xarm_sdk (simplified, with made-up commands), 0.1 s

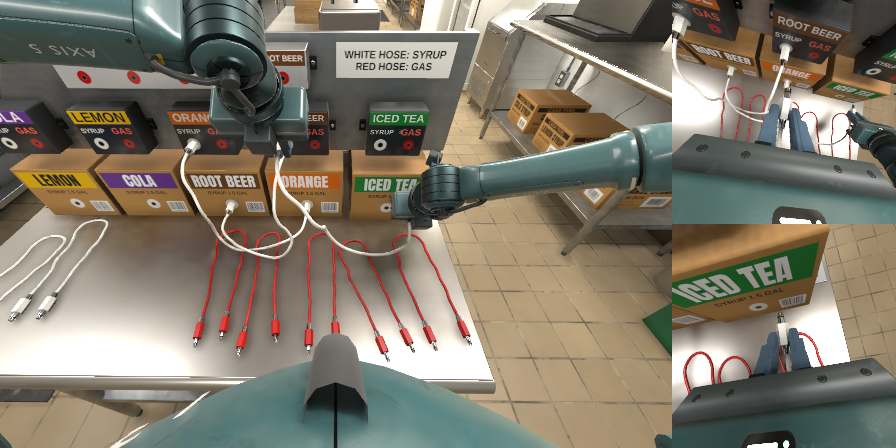R 562 -166 84, 57 -1 -82, -1 -100 1, 16. L 499 91 292, 57 0 -83, 0 -100 -1, 16. Base. Head 0 46. Camera 110 0 521, 70 0 -72, 0 -100 0
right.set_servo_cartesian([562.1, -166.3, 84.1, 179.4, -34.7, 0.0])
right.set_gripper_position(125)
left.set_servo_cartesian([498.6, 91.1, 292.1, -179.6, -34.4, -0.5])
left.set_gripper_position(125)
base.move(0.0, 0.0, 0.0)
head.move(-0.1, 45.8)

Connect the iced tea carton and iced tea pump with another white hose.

right.set_servo_cartesian([565.1, -158.3, 79.1, 179.4, -34.7, -0.1])
right.set_gripper_position(1)
left.set_servo_cartesian([498.4, 91.3, 292.3, -179.6, -34.4, -0.4])
left.set_gripper_position(1)
base.move(0.0, 0.2, 0.0)
head.move(-0.2, 45.7)
